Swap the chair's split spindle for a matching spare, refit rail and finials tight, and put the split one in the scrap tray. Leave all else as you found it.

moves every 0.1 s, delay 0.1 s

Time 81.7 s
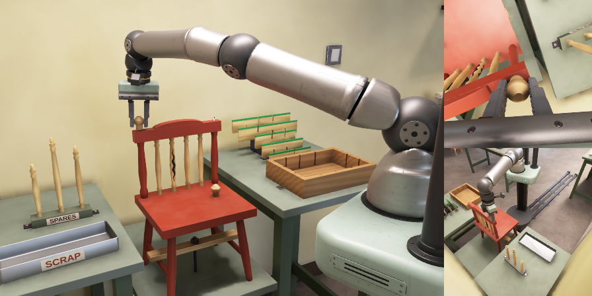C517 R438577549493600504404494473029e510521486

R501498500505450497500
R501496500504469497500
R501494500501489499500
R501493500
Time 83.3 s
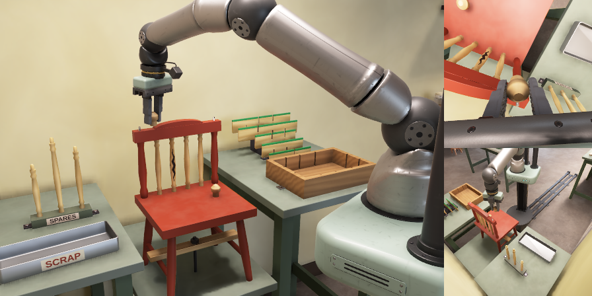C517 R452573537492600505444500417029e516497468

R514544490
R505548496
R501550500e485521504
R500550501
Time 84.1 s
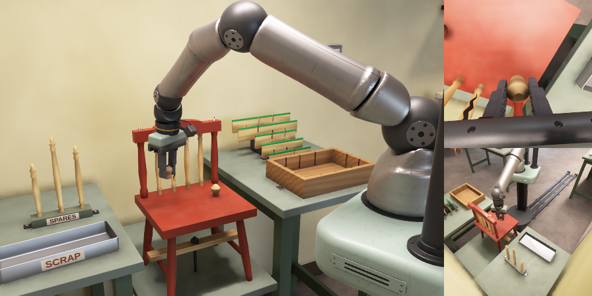C517 R459612532494600504444500417029e509507467

R500537500e491523505
R500527500
R500516500
R500509500
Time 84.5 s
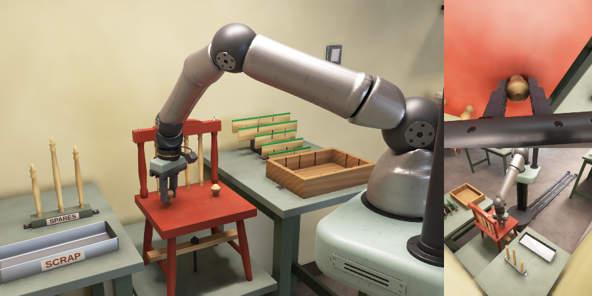C517 R459628532494600504444500417029e505517470

R500505500
R500503500500500500518
hold
hold
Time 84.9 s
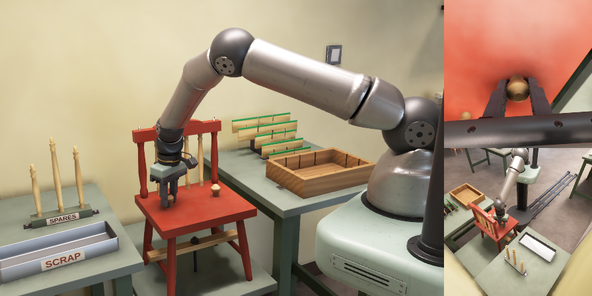C517 R459632532493600504444500417034e505518471

hold
hold
hold
R500493500
R500485500
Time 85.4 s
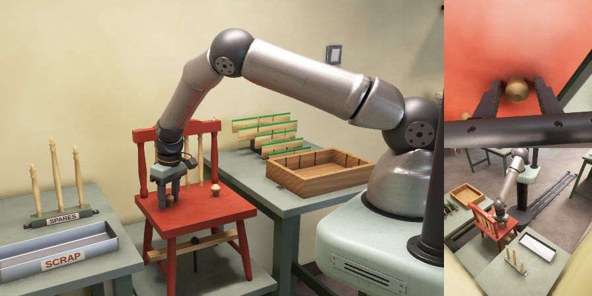C517 R459632532494600504444500417047e505518471

R500473500499503500500
R501462499497507500500
R500454499493514500500
R500452498490522500500e509482500
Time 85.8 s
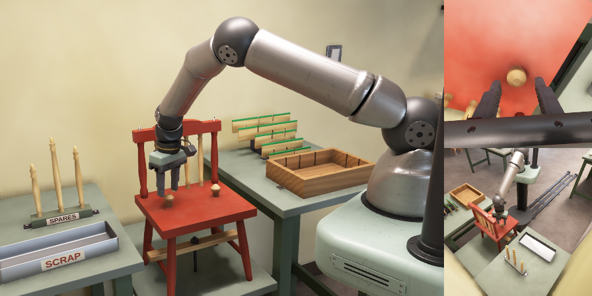C517 R459621532493600502440498420047e507511470

R500452498488526500500e509484502
R499452497487527501500e511483504
R499453498487527501500
R498454498487527500500
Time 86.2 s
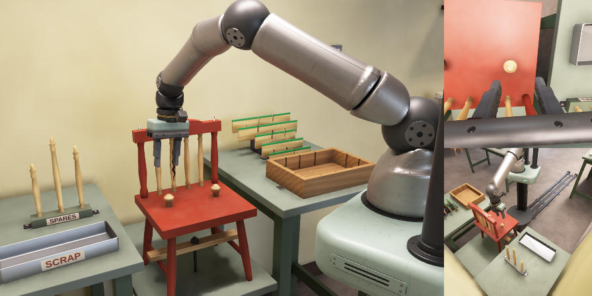C517 R459599531490599488415486449047e512503470

R497457499487527500500
R496461503488527501500
R494468506488527501500
R492475509487527500500
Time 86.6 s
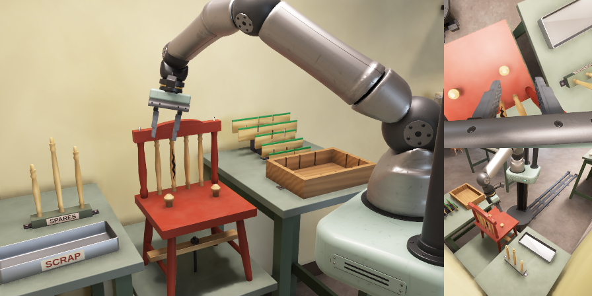C517 R458580531481595476403479492047e517497473

R490482512487527500500
R489488515488528501500e501507514
R487493517488528501500e499511514
R486496519487527501500
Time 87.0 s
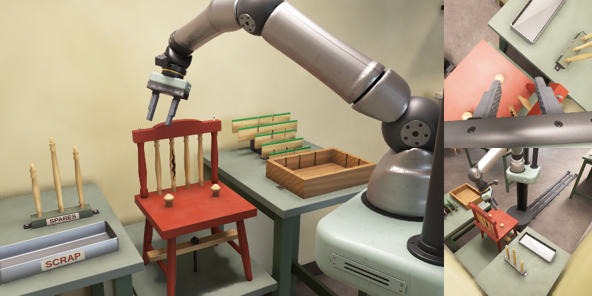C517 R454572535471590469407480531047e519498480

R486498521488527501500
R486498521488527501500
R487499519489525501500
R489500518490523500500
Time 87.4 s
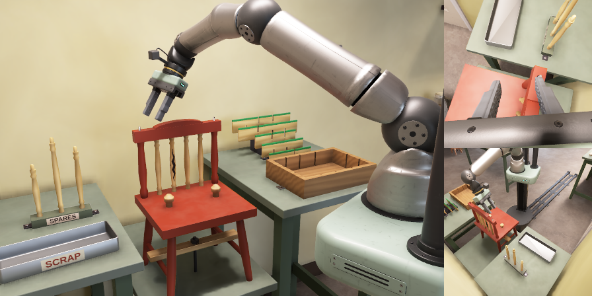C517 R448570545454583468432491573047e520504487

R491499513493517500500
R495499508496510501500
R498499504498504501500
hold
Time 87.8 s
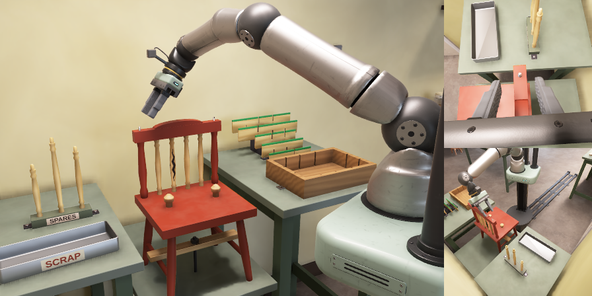C517 R444569550446580472453499588047e520506490

R500501500500500500500
hold
hold
hold
R498505499
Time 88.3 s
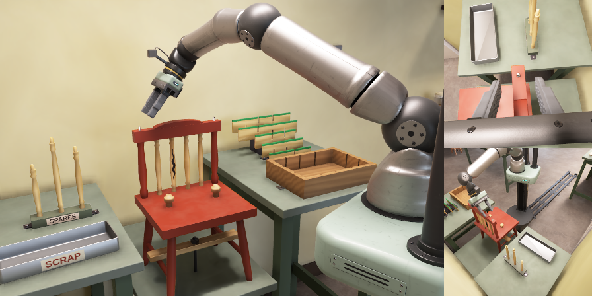C517 R444569551445579472455500589047e520506491

R495511498500500500497
R492519496
R491523495
R491525495e491513497
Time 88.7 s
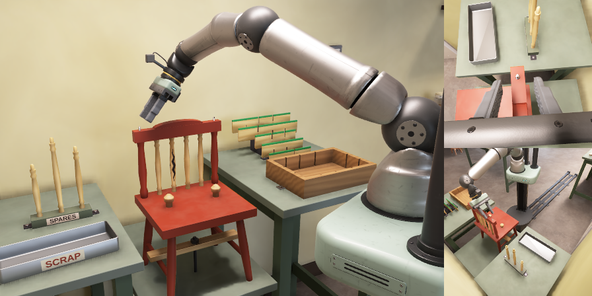C517 R442574550445579472455500589044e519508491

R491523495500500500497
R493518496
R495512498
R497507499
